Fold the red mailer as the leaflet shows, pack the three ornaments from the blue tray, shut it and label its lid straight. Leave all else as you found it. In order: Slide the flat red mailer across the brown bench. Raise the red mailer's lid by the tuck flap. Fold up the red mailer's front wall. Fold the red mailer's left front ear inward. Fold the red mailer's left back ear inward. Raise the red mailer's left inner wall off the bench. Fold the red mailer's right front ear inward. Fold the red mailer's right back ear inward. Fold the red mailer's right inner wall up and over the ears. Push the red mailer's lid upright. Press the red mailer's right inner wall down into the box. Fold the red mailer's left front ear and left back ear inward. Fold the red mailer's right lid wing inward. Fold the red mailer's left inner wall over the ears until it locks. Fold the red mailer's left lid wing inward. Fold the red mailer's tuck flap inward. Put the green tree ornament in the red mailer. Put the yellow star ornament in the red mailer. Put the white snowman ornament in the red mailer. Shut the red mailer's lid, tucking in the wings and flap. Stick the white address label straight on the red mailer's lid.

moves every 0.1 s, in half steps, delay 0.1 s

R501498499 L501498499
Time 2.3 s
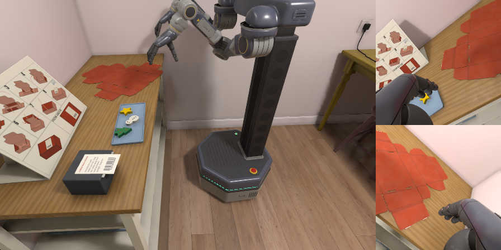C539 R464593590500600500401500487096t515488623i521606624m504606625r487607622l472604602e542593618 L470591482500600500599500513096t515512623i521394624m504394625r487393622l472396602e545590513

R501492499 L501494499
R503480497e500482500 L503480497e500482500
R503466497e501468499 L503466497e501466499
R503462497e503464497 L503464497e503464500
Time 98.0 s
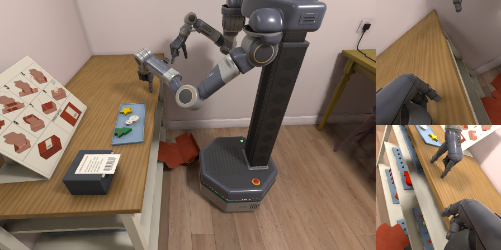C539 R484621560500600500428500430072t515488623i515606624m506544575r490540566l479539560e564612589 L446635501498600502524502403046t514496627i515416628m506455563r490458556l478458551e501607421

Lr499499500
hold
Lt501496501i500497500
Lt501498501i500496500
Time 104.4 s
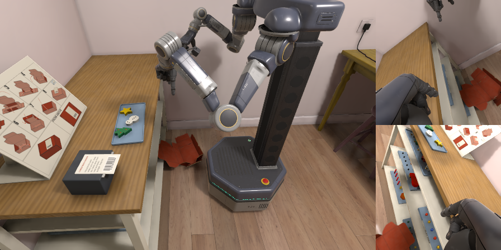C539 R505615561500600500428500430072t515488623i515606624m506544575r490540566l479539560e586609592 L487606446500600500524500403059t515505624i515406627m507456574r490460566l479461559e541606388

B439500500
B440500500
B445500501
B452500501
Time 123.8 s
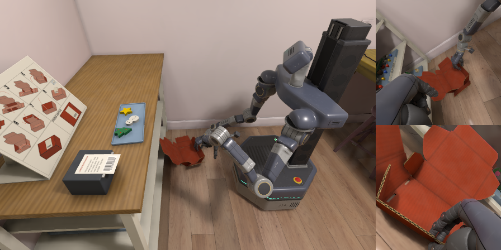C539 R517820559484599495406484469002t515537625i524554626m506555626r490540566l478539560e612732561 L530706447500600500525500403059t515505624i515406627m507456574r490460566l479461559e580705389

Rt500506498i499496498m500498499l501500499
Rt501514494i498492496m499494496r500500498l501500498
Rt502523490i497489495m499490494r500500497l501500497
Rt503524489i497490495m499491494r500500497
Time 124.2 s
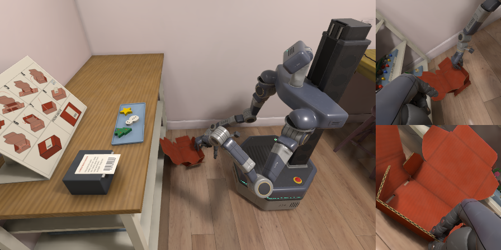C539 R517819559484599495406483469000t515538625i524551626m506553625r490540565l479539559e612732561 L530706447500600500525500403059t515505624i515406627m507456574r490460566l479461559e580705389

Ri497491495m499492495r500500497l501500497
Rt503523490r500500497
R500500500i498489494m500492496r500500497l500500498
Rr500500497l500500498
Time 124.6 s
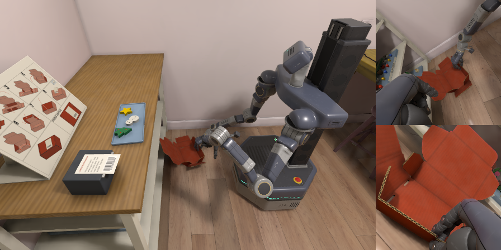C539 R517819559484599495406483469000t515540624i523553626m505553624r490540561l479539555e612732561 L530706447500600500525500403059t515505624i515406627m507456574r490460566l479461559e580706389

hold
Rr500501498l500501498 B492500500
B479500500
B464500500
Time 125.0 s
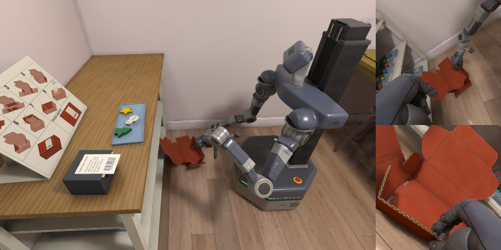C539 R519820560484599495406484469000t515540624i524553626m507553625r490540558l479540553e616732561 L532707448501600500525500403059t515505624i515406627m507456574r490460566l479461559e584705389

Rr499501498l500501499 B453500500
B446500500
B443500500
Rr500502499l500501499 B443500500
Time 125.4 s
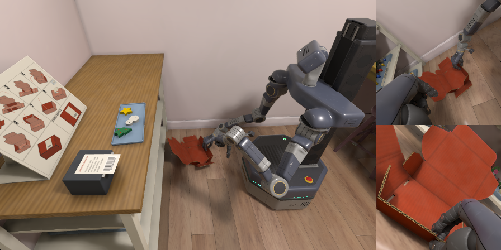C539 R541819560484599495406483469000t515540624i524553625m507553625r490541556l478541552e639732562 L554706448500600500525500403059t515505624i515406627m507456574r490460566l479461559e607705390

B448500500
B458500500
B470500500
B484500500
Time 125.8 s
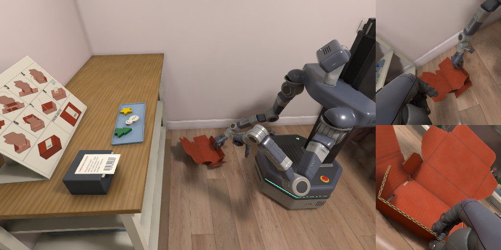C539 R562819561484599495406483469000t515540624i524553625m507553625r490543556l478542551e658732563 L575706449500600500525500403059t515505624i515406627m507456574r490460566l479461559e627706391

hold
hold
hold
hold
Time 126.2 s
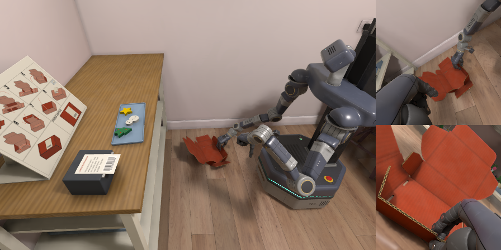C539 R564819561484599495406484469000t515540624i524553625m507553624r490543556l478542551e659732563 L577706449500600500525500403059t515505624i515406627m507456574r490460566l479461559e627706391

hold
R500480500500502500500
R500460497500504503500
R500450494500506503500
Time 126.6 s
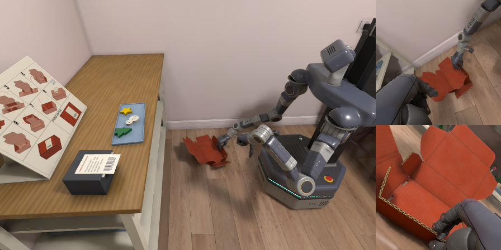C539 R564816561484599495406483470000t515540624i524553625m507553625r490543556l478542551e663732562 L577706449500600500525500403059t515505624i515406627m507456574r490460566l479461559e628706391

R500448497499506501500
R500446497499504501500
R500444497500506503500t503520492m498490495
R499444496500506503500e522506476
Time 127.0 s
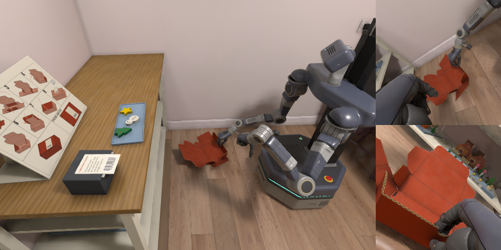C539 R564805561482598495405481474000t515541623i524553625m507554625r490543556l478542551e669734557 L577706449500600500525500403059t515505624i515406627m507456574r490460566l479461559e628705391

R499444496499506501500
R500446497499506501500
R500446497498506504500
R499444499498506504500t504519492m500488494
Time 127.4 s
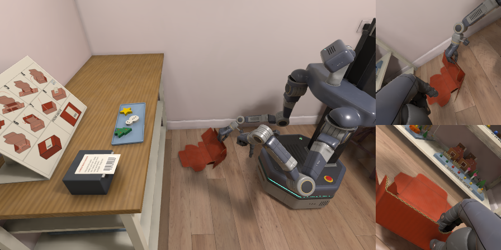C539 R564793560480598496404480479000t515541623i524553625m505554626r490543556l478542551e672735550 L577706449500600500525500403059t515505624i515406627m507456574r490460566l479461559e628706391

R499444499500506503500e498504460
R500444497500506503500e497504459
R502446496500504503500e496502467
R500446497500506503500
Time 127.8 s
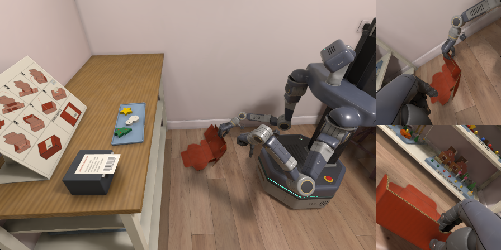C539 R564781559478597497404477484000t515541623i524553626m507554626r490543556l478542551e672736541 L577706449500600500525500403059t515505624i515406627m507456574r490460566l479461559e628705391

R499448496499506501500
R500458497499504501500
R501470499500502503500
R501484499t503518493m499487493
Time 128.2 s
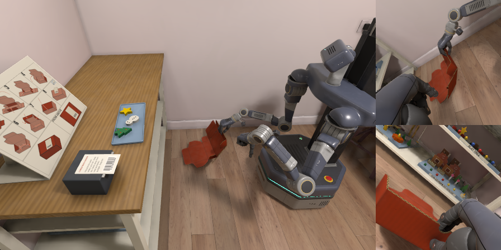C539 R564771559477597497404476487000t515541623i524553626m507554626r490543556l478542551e672736539 L577706449500600500525500403059t515505624i515406627m507456574r490460566l479461559e628705391

R500492500
hold
hold
R497472494500502503500t503521491i496486494m496486491
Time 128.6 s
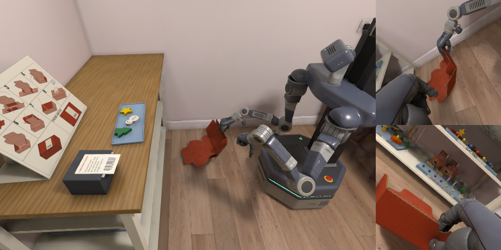C539 R564769559476597497404476488000t516541624i524553625m509554626r490543556l478542551e672736539 L577706449500600500525500403059t515505624i515406627m507456574r490460566l479461559e628705391

R496442487498504504500t504523490m496485491
R496426484498504507500t504523489i497485493
R495420483498504507500
R495416483500506506500
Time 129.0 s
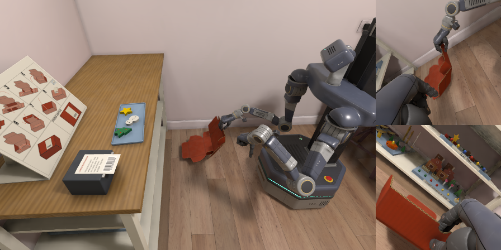C539 R563757556473596497404472490000t516541624i525553626m509553625r490543556l478542551e672736541 L577706449500600500525500403059t515505624i515406627m507456574r490460566l479461559e628705391

R495416480500506506500m496485491
R495416480498504507500e487494556
R496416482498504507500i494488495
R496418482498504507500
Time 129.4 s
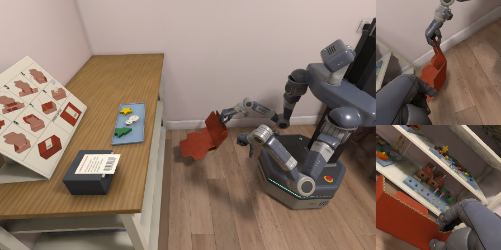C539 R561738552469595498405468494000t515541623i526552625m504554625r490543556l478542551e669735553 L577706449500600500525500403059t515505624i515406627m507456574r490460566l479461559e628705391

R498418480500504508500t505524489i494487494m501485491
R502418476500504508500
R503418472500502511500t505523490i496484493
R505420470500502511500e461480543
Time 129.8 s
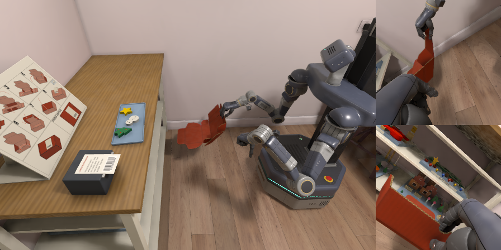C539 R561720547463593499407463497000t515541623i522553626m507553625r490543556l478542551e661732563 L577706449500600500525500403059t515505624i515406627m507456574r490460566l479461559e628705391

R506420472500502511500e454476544
R506420472498502513500e447474540
R505420470498502513500e440468536
R503420472501502513500
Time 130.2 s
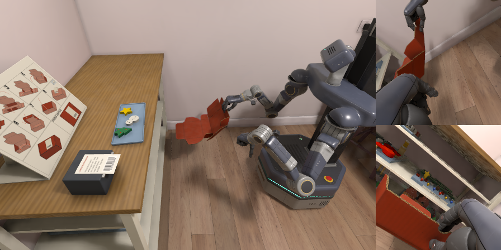C539 R562702540455589499411455499000t516541624i525552626m507553625r490543556l478542551e649725572 L577706449500600500525500403059t515505624i515406627m507456574r490460566l479461559e628706391

R506420472501502513500
R506420472500502511500
R506424472500502511500
R505438476500502508500
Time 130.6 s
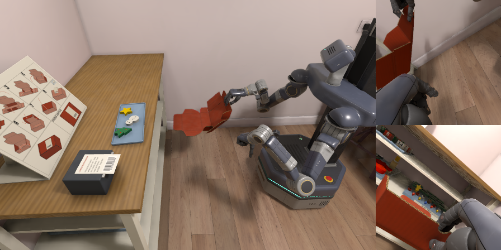C539 R562684534447585500415447500000t516541624i525552626m507553625r490543556l478542551e632715577 L577706449500600500525500403059t515505624i515406627m507456574r490460566l479461559e628705391

R503456483500502506500e456462506
R502476493e480480505
R501492499500500503500e496496501
hold
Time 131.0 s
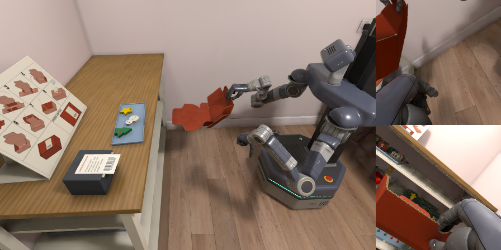C539 R563676531444583501417444501000t516541624i525552626m507553625r490543556l478542551e626710577 L577706449500600500525500403059t515505624i515406627m507456574r490460566l479461559e628706391

hold
hold
hold
hold
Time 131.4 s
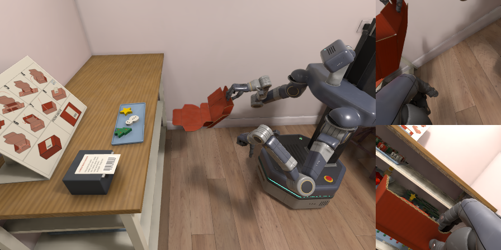C539 R563676531444583501417444501000t516541624i525552626m507553625r490543556l478542551e626710577 L577706449500600500525500403059t515505624i515406627m507456574r490460566l479461559e628706391

R501496501 L500496500
R501490501e500490500 L500490500e500490500
R500482500e501482499 L501484501e501484501
R501476499e501478499 L503478500e501478501
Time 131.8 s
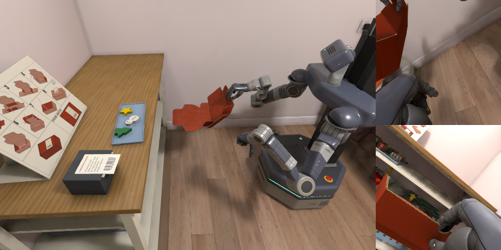C539 R563675531444583501417444501000t516541624i525552626m507553625r490543556l478542551e626708578 L577705449500600500525500403059t515505624i515406627m507456574r490460566l479461559e627703391

R503470500e501472499 L501472499e501472501
R503464500e501466499 L501464499e500464500
R503458500t505523490m497485491e500462500 L500458500e500460500
R500454500e496456498 L500454500e497458500
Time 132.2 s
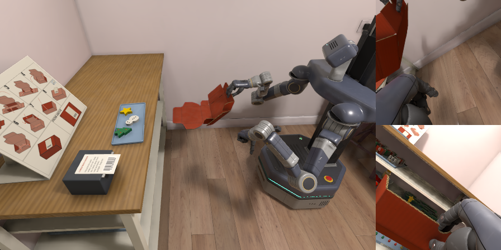C539 R563668531444583501417444501000t516541624i525552626m508553625r490543556l478542551e626700578 L577698449500600500525500403059t515505624i515406627m507456574r490460566l479461559e627696391

R500448500e490452501 L501450501e494454500
R501456499e494456500 L503456500e497458500
R503462500m496485490e501464499 L503462500e501464501
R503462500e504466499 L500464500e501464501
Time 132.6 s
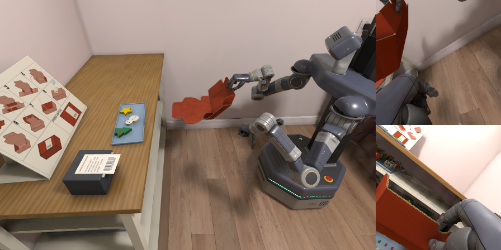C539 R563658531444583501417444501000t517540624i525552626m509553625r490543556l478542551e625690578 L578688449500600500525500403059t515505624i515406627m507456574r490460566l479461559e627687391

R501458499e500460500 L500458500e499460501
R501460499e501462499 L501460501e500460500
R503460500t506524490m501486492e501464499 L503460500e500460500
R503458500e500462500 L501460499e500462500
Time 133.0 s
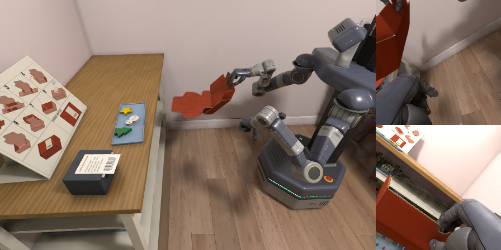C539 R563649531444583501417444501000t516540624i525552626m504553625r490543556l478542551e625682578 L577679450500600500525500403059t515505624i515406627m507456574r490460566l479461559e627678391

R500460500e500462500 L501460499e499462501
R500462500e501464499 L500462500e500462500
R503462500i494484492m502487492e501464499 L501462501e500462500
R503462500e501464499 L503462500e501462501
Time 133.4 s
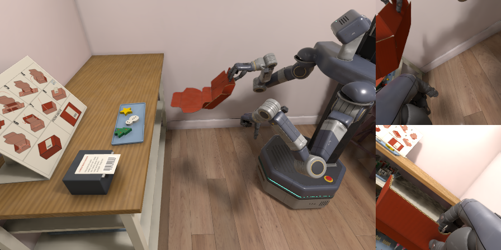C539 R563640531444583501417444501000t516540624i525552626m503552625r490543556l478542551e624673578 L577670449500600500525500403059t515505624i515406627m507456574r490460566l479461559e627669391

R503462500e501464499 L503462500e501464501
R500460500e500462500 L500462500e499462501
R500460500t504524489i492487493m495484490e500462500 L500462500e499462501
R503460500e501462499 L501460499e500462500
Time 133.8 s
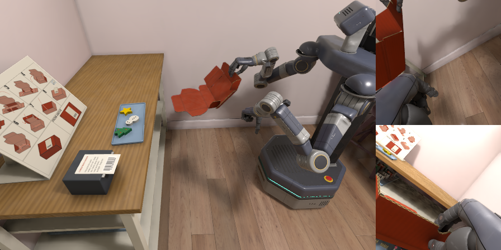C539 R563632531444583501417444501000t517540624i528550625m509554625r490543556l478542551e624664578 L577662449500600500525500403059t515505624i515406627m507456574r490460566l479461559e627661391

R503460500e501462499 L503460500e500462500
R503460500e501462499 L501460501e500462500
R501460501e501462499 L501462501e500462500
R501460499e501462499 L501462499e500462500
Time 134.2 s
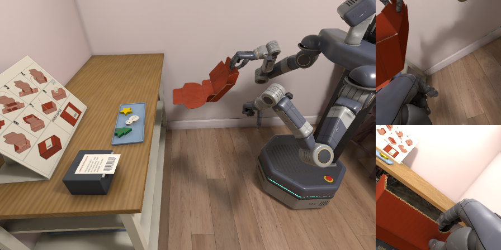C539 R563623531444583501417444501000t517541624i525552625m509554625r490543556l478542551e624656578 L577653450500600500525500403059t515505624i515406627m507456574r490460566l479461559e627652391

R501460499e501462499 L501460499e500462500
R503460500e501464499 L501460499e500462500
R503462500e501464499 L501462501e500462500
R503462500e501464499 L501462501e500462500
